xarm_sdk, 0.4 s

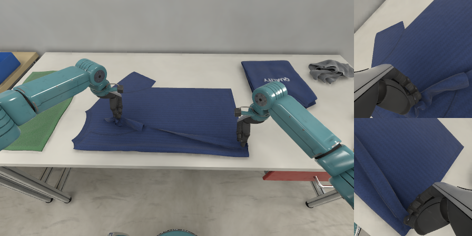R 451 -247 839, -58 1 -81, 81 -2 -58, 0, tips 17 41 123, 22 56 126, 6 54 125. L 567 247 855, -45 1 -89, -89 2 45, 0, tips 14 -50 120, 22 -52 124, 3 -54 124. Base. Head 0 52. Camera 131 0 1395, 62 0 -78, 0 -100 0
right.set_servo_cartesian([451.4, -246.5, 838.7, -144.3, 0.1, 88.7])
right.set_gripper_position(0)
right.move_thumb(17.3, 41.1, 122.8)
right.move_index(21.5, 56.1, 125.6)
right.move_middle(6.4, 53.9, 124.7)
left.set_servo_cartesian([567.0, 247.3, 855.3, 153.4, -0.3, -91.4])
left.set_gripper_position(0)
left.move_thumb(14.4, -50.5, 119.6)
left.move_index(21.6, -52.2, 124.0)
left.move_middle(3.0, -53.8, 123.9)
base.move(0.0, 0.0, 0.0)
head.move(0.1, 51.6)

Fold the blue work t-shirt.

right.set_servo_cartesian([449.1, -246.8, 830.4, -140.7, 0.2, 88.6])
right.move_thumb(21.2, 77.1, 101.7)
right.move_index(18.8, 28.3, 110.6)
right.move_middle(5.3, 41.8, 118.3)
left.set_servo_cartesian([561.4, 247.6, 835.7, 150.4, 0.0, -91.3])
left.move_thumb(19.8, -75.7, 103.5)
left.move_index(19.1, -29.4, 111.2)
left.move_middle(4.7, -42.8, 118.6)
